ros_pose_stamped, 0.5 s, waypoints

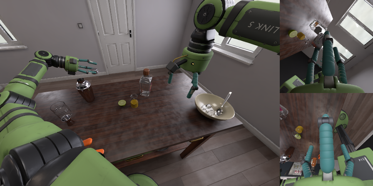R 466 43 305, 0 0 -100, 0 -100 0, 102. L 448 586 253, 75 -50 -43, 66 61 44, 52. Camera 122 43 545, 63 38 -67, 51 -86 0
right_pose: {position: {x: 0.4658, y: 0.0428, z: 0.3054}, orientation: {x: -1.000, y: 0.000, z: -0.001, w: 0.000}}
right_gripper: {position: 0.1019}
left_pose: {position: {x: 0.4481, y: 0.5857, z: 0.2531}, orientation: {x: 0.441, y: 0.722, z: -0.019, w: 0.532}}
left_gripper: {position: 0.0524}

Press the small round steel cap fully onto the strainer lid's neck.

right_pose: {position: {x: 0.4658, y: 0.0425, z: 0.3055}, orientation: {x: -1.000, y: 0.000, z: 0.000, w: 0.000}}
left_pose: {position: {x: 0.4642, y: 0.6183, z: 0.2511}, orientation: {x: 0.412, y: 0.740, z: 0.009, w: 0.531}}
left_gripper: {position: 0.0430}
